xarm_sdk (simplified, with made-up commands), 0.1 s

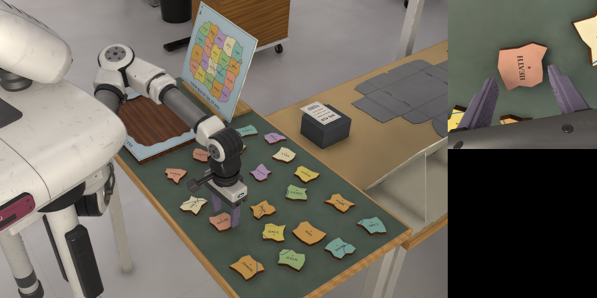R 525 -161 29, 0 0 -100, 17 99 0, 60. Base. Camera -172 -760 973, 59 51 -62, 65 -76 -1
arm.set_servo_cartesian([525.2, -161.0, 29.5, -179.8, 0.0, 170.3])
arm.set_gripper_position(463)
base.move(0.0, 0.0, 0.0)

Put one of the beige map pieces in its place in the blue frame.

arm.set_servo_cartesian([525.2, -161.0, 24.5, -179.8, 0.0, 170.3])
base.move(-0.1, 0.1, 0.0)
